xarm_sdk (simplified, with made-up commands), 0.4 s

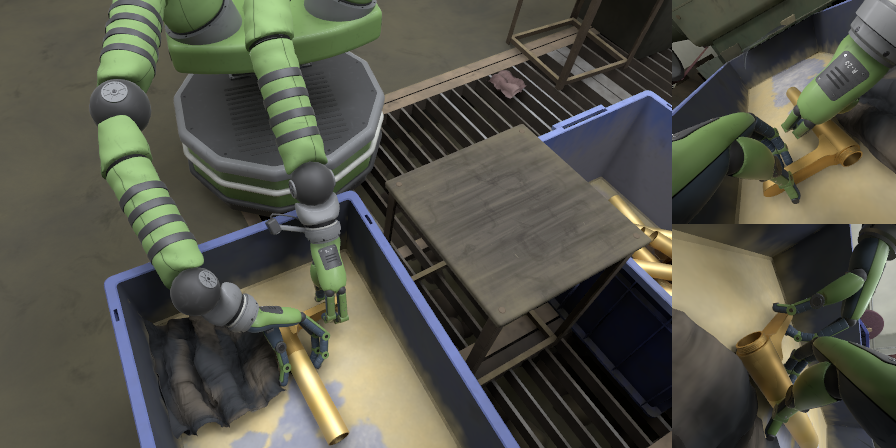R 882 -150 356, 60 15 -79, -26 97 -1, 51, tips 14 7 146, 23 72 143, 6 74 144. L 774 -72 369, 6 -10 -99, -98 -18 -4, 30, tips 15 -20 147, 23 -64 143, 6 -65 143. Camera 1237 -182 1271, -57 17 -80, 28 96 0
right.set_servo_cartesian([881.5, -149.5, 356.2, -179.1, 38.1, -164.6])
right.set_gripper_position(367)
right.move_thumb(13.7, 7.2, 146.1)
right.move_index(22.9, 72.4, 143.2)
right.move_middle(6.0, 74.1, 144.0)
left.set_servo_cartesian([774.2, -72.0, 369.1, -177.8, -6.0, -79.8])
left.set_gripper_position(215)
left.move_thumb(15.2, -19.9, 146.8)
left.move_index(22.8, -64.1, 143.1)
left.move_middle(6.1, -65.3, 143.4)

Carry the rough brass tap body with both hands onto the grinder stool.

right.set_servo_cartesian([881.6, -148.8, 355.4, -179.0, 38.0, -164.6])
right.set_gripper_position(280)
right.move_thumb(15.4, 19.3, 147.3)
right.move_index(22.6, 66.6, 142.2)
right.move_middle(6.0, 69.8, 142.8)
left.set_servo_cartesian([773.7, -72.2, 369.0, -177.8, -6.0, -79.8])
left.set_gripper_position(205)
left.move_thumb(15.3, -19.8, 147.0)
left.move_index(22.7, -63.6, 143.5)
left.move_middle(6.2, -64.2, 143.8)
